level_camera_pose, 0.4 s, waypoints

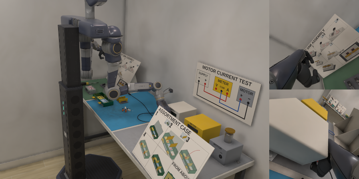R 244 781 1445, 4 100 2, 42 1 -91, 5, tips 15 33 106, 18 61 108, 6 45 63, -10 43 56, -22 42 50. L -244 549 2150, 10 94 33, -83 26 -49, 12, tips 17 -28 106, 17 -66 108, 6 -43 74, -10 -41 66, -22 -39 59. Base. Camera 811, 2 36 93, 100 -4 0
R561695611504600502542501409005t500500500i500500500m500500500r500500500l500500500 L439637788510594533417526451012t500500500i500500500m500500500r500500500l500500500 B500500500

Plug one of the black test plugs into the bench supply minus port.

R560688611504600502543500409018t503490501i499507499m500499510r500498507l501497508 L439637788510594533417526451013t500501501i500499500l500499499
